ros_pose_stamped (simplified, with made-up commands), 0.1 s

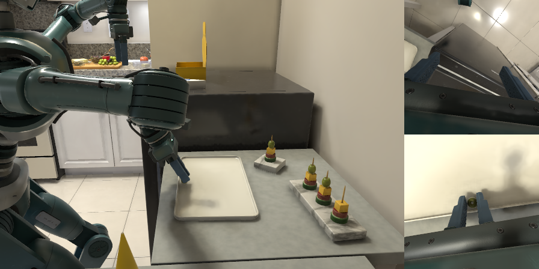R 402 -198 38, 46 -18 -87, -35 -94 1, 19. L 329 229 308, 0 0 -100, 0 100 0, 110. Base. Camera 151 -891 430, 38 86 -35, 92 -40 0
right_pose: {position: {x: 0.4016, y: -0.1975, z: 0.0382}, orientation: {x: 0.952, y: -0.170, z: 0.251, w: 0.047}}
right_gripper: {position: 0.0189}
left_pose: {position: {x: 0.3292, y: 0.2292, z: 0.3078}, orientation: {x: 0.000, y: -1.000, z: 0.000, w: 0.000}}
left_gripper: {position: 0.1100}
base: {forward: 0.0000, left: 0.0000, turn_left: 0.000}

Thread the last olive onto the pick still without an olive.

right_pose: {position: {x: 0.4102, y: -0.2095, z: 0.0687}, orientation: {x: 0.952, y: -0.168, z: 0.251, w: 0.047}}
right_gripper: {position: 0.0182}
left_pose: {position: {x: 0.3291, y: 0.2292, z: 0.3079}, orientation: {x: 0.000, y: -1.000, z: 0.000, w: 0.000}}
base: {forward: -0.0002, left: 0.0001, turn_left: 0.000}
